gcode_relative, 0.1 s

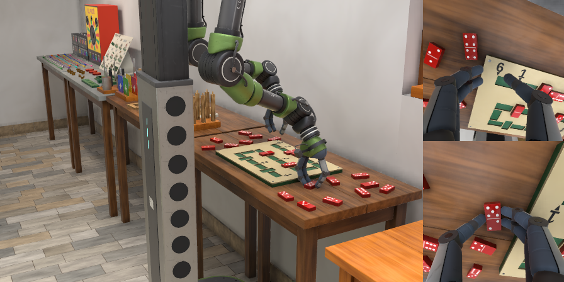R 298 -236 817, 0 0 -100, -41 91 0, 25, tips 0 -22 146, 12 21 147, -12 20 147. L 403 210 868, 0 -1 -100, 30 -95 1, 35, tips 0 27 145, 12 -26 147, -12 -26 147. Base. Camera -585 -1649 1452, 34 90 -29, 93 -36 -2

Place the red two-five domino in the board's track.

T1 G91 G1 X-0.1 Y-0.1 Z3.9 A0.0 B0.0 C0.0 S9.0
T1 M100 (middle) 0.0 1.5 -0.8
T2 G91 G1 X2.2 Y5.5 Z0.4 A0.0 B0.0 C0.3 S35.1
